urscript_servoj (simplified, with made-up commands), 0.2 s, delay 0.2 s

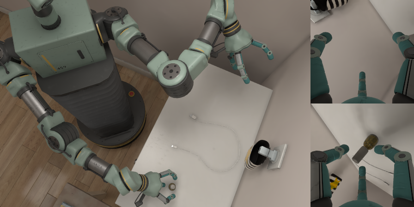R joints 70 -15 -55 36 -133 66 17, 664 221 73, 28 61 -74, -95 5 -32, 61, tips 0 -40 146, 32 19 147, -33 19 147. L joints 107 12 73 119 69 136 29, 374 621 329, 71 33 -63, -56 -27 -78, 134, tips 0 75 147, 65 -38 146, -65 -37 147. Torso joints 470. Camera 647 180 1111, -31 9 -95, 32 95 -1
right: servoj([1.2276, -0.2558, -0.9685, 0.6357, -2.3215, 1.1496, 0.2918])
right: rq_move(145)
right: set_thumb([0.000, -0.040, 0.146])
right: set_index([0.032, 0.019, 0.147])
right: set_middle([-0.033, 0.019, 0.147])
left: servoj([1.8662, 0.2153, 1.2793, 2.0758, 1.1963, 2.3786, 0.5114])
left: rq_move(14)
left: set_thumb([0.000, 0.075, 0.147])
left: set_index([0.065, -0.038, 0.146])
left: set_middle([-0.065, -0.037, 0.147])
set_torso([0.470])

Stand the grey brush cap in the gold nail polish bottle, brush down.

right: servoj([1.2249, -0.2321, -0.9772, 0.6875, -2.3319, 1.1696, 0.3164])
right: rq_move(132)
right: set_thumb([0.000, -0.043, 0.146])
right: set_index([0.036, 0.021, 0.147])
right: set_middle([-0.037, 0.021, 0.147])
left: rq_move(15)
left: set_middle([-0.064, -0.037, 0.146])
